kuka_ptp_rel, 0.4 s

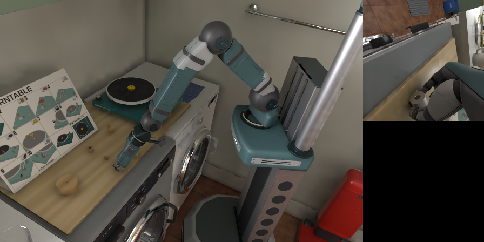R joints -17 40 114 -9 -60, 593 139 882, 37 -44 -82, 44 86 -26, 17, tips 15 24 124, 15 70 125, 6 44 74. Torso joints 670. Base. Camera 427 886 1678, -5 -80 -60, -100 0 9

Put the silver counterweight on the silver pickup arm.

GRIP(0.0)
SET_thumb({thumb_x 1.5, thumb_y 5.0, thumb_z -0.5})
SET_index({index_x 1.7, index_y -4.7, index_z -0.7})
